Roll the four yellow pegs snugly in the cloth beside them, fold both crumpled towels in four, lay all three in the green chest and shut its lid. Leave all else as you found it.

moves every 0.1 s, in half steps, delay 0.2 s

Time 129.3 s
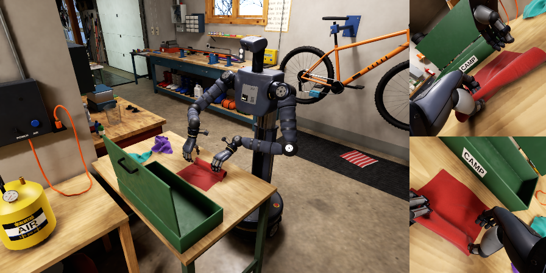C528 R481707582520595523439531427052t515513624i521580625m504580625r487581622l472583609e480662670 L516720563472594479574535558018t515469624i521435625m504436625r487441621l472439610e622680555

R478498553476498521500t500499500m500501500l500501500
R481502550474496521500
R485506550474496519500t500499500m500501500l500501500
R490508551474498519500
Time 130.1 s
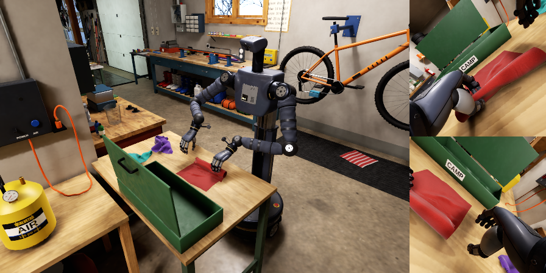C528 R473709603490599486440483422055t515512624i521582625m504582625r487582622l473585609e483661709 L516720563472594479574535558018t515469624i521435625m504436625r487441621l472439610e622680555

R500506518491498507500
R501504508496500504500e501494512
hold
hold
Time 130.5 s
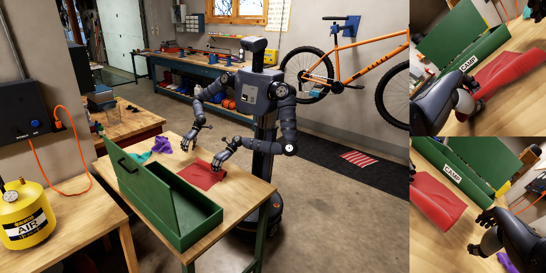C528 R473710607483596478442472423055t515512624i521582625m504582625r487582622l473585609e485660717 L516720563472594479574535558018t515469624i521435625m504436625r487441621l472439610e622680555

hold
R504500498498500498500
R507500493t500499500m500501500r500501500
R515498486494500499500 L500500500502500502500
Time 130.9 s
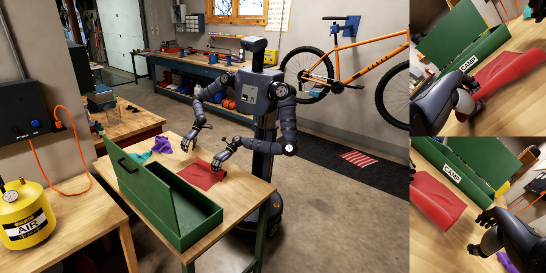C528 R474710607484596477442472424055t515512624i521582625m504582625r487582622l473585609e485660717 L516720563472594479574535558018t515469624i521435625m504436625r487441621l472439610e622680555

R520498480492502497500i500501500l500501500 L500500500504502502500
R525500475489502495500 L502500500504502502500t500501500r500498500l500499500
R527500473487502495500t500499500r500501500 L502500500502502502500t500502500i500499500m500499500r500495500l500495500
R527500475487500495500 L500502500502502502500t500503500r500493500l500493500
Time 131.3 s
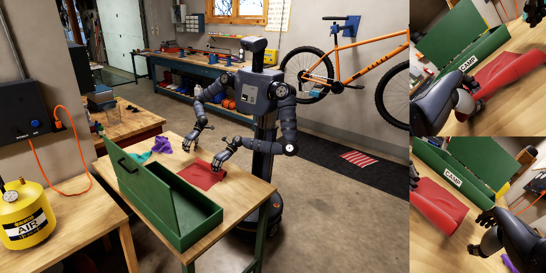C528 R478710602486595471440468426057t515511624i521583625m504583625r487583622l472586609e488664715 L516720563471594481574534558019t515469624i521435625m504436625r487440621l472438610e623680555

R525500475487500495500 L500502500504502504500i500500501
R525500473489502495500 L502500498i500501500m500499500
R529502471492502497500 L502500498502502502500
R531506468494500499500 L500502500504502502500
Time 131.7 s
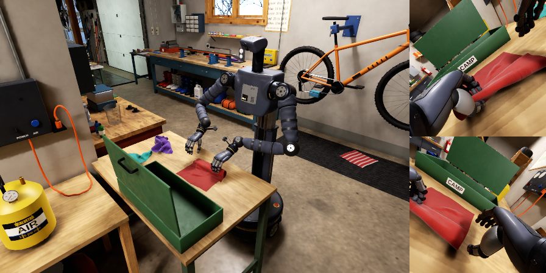C528 R484710596489592463438465430058t515510624i521583625m504583625r487584621l472586609e492670712 L516720563469594484574534558022t515472624i521434626m504435625r487434621l472432610e624680554

R531510468494500499500 L500500500504502504500l500501500
R527514471494502497500e519522476 Li500501500
R523516475494502497500e518520480 L502500500502500502500
R518520482496500498500 L500502500504502502500
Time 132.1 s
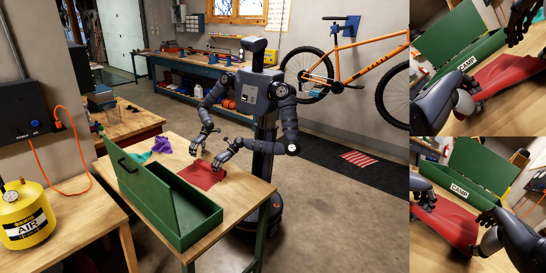C528 R490712590490591459437463432058t515510624i521583625m504583625r487584621l472586609e496675707 L516720563467594486574534558022t515472624i521435625m504435625r487434621l472432610e626679554

R513526491 L500500500504502504500
R506528495498500500500 Lm500501500
R504532498 L500500500502502502500
R502526498
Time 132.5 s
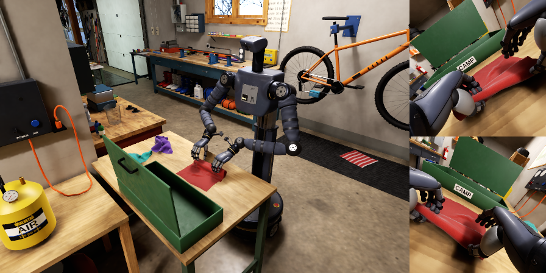C528 R492717587491590457437461432058t515510624i521583625m504583625r487584621l472586609e500679705 L516720563466593489574534558022t515472624i521435626m504435625r487434621l472433610e627679553

R500516498
R500508500 L500502500502500500500
Lm500500501
hold
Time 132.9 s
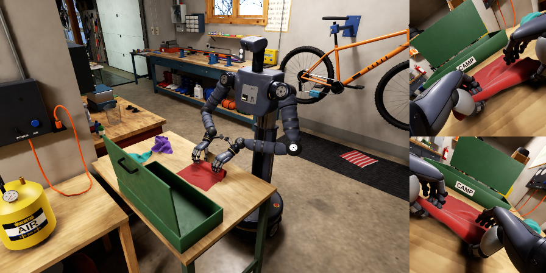C528 R493721587491590457437461433058t515510624i521583625m504583625r487584621l472586609e502680704 L516720563465593490574534558022t515472624i521435625m504435625r487434621l472433610e627678553

hold
Lm500501500
hold
Rt500503500i500499500r500494500l500494500 Lt500498499i500502499m500502499r500506500l500505500
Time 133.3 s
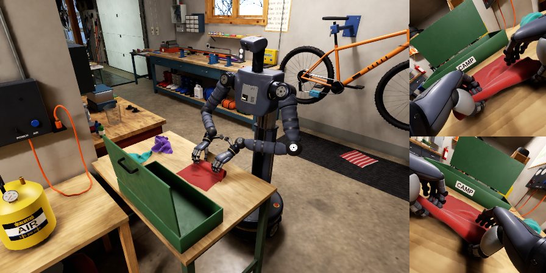C528 R493721587491590457437461433058t515510624i521583625m504583625r487584621l472586609e502680704 L516720563465593490574534558022t515472624i521435626m504434626r487434621l472433610e627678553

Rt501507500i500496500m500498500 Lt501494499i500504499m500503499r500507500l500506500
Rt501510500i499495500l500495500 L500502500500500502500t501490498i500506499m500504499
Rt500503500i500495500m500495500l500499500 Lm500503499e500496496
Rt500501500i500499500m500499500r500497500l500497500 Lt500493498m500503499l500502500
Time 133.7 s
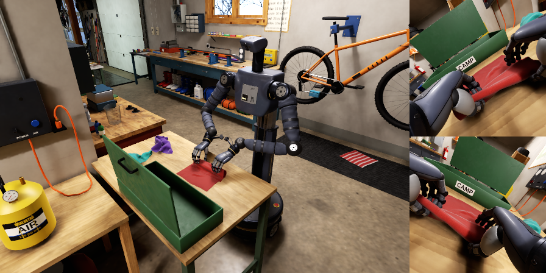C528 R493721587491590457437461433047t516518624i521579625m504581625r487578622l472580609e502680704 L516720563464593490574535558015t516467623i521437625m504437625r487440621l472438610e627678553

Rt500505499i500496500m500498500r500495500l500496500 Lt500494498i499505498r500502500
R500500500t500510499i500495500m500498500 Lt500498499i500503499
Rt499498500i500499500r500502500l500502500 L500498500t500498500m500501500
Rt499497500i500500501r501500500l500499500 Lt500495499i500504499m500501500
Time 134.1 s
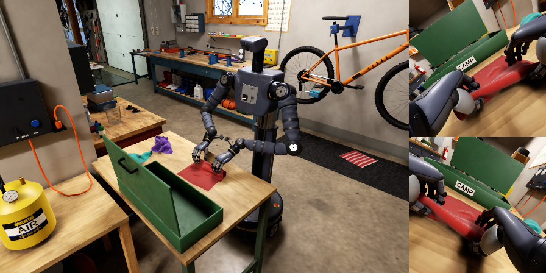C528 R493721587491590457437461433038t515523624i521574625m504578625r487574622l472576609e502680704 L516721563464593490574534558012t516466623i521438625m504439624r487441622l472440610e627678553

Ri500499500m500496500l501500500 Lm500501500
Rt500503500i500496500m500495500r500496500l500496500 Lt500493498m500502500r501502500l500501500
Li500504499
Rt500501500m500501500r500495500l500495500
